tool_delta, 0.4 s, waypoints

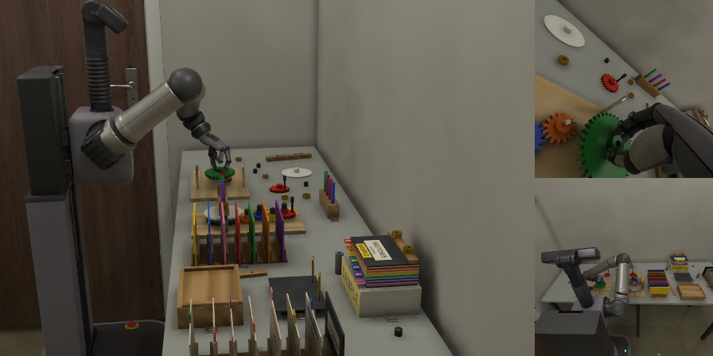R -154 577 1931, 0 100 -1, 93 -1 -37, 15, tips 12 24 105, 20 51 105, 5 52 106, -8 36 47. Base. Camera 655, 0 30 95, 100 1 0

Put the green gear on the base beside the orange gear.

R499502507500501502485t501508498i500497499m500495498r500500501 B500500500
